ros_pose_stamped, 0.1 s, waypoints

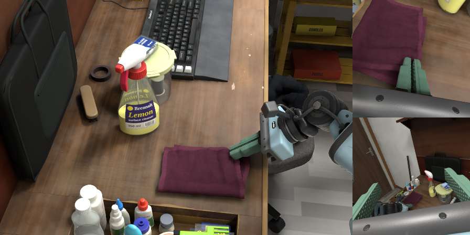R 409 -59 506, 16 98 -7, 99 -16 -2, 110. L 351 356 24, 60 48 -64, 61 -79 -2, 4. Camera -31 969 852, 47 -52 -71, -74 -67 0
right_pose: {position: {x: 0.4086, y: -0.0587, z: 0.5062}, orientation: {x: -0.563, y: -0.468, z: -0.513, w: 0.448}}
right_gripper: {position: 0.1100}
left_pose: {position: {x: 0.3506, y: 0.3563, z: 0.0236}, orientation: {x: -0.858, y: -0.287, z: -0.400, w: 0.144}}
left_gripper: {position: 0.0039}

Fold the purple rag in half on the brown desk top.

right_pose: {position: {x: 0.4079, y: -0.0587, z: 0.5070}, orientation: {x: -0.562, y: -0.468, z: -0.514, w: 0.448}}
left_pose: {position: {x: 0.3464, y: 0.3656, z: 0.0433}, orientation: {x: -0.857, y: -0.292, z: -0.399, w: 0.146}}
left_gripper: {position: 0.0052}
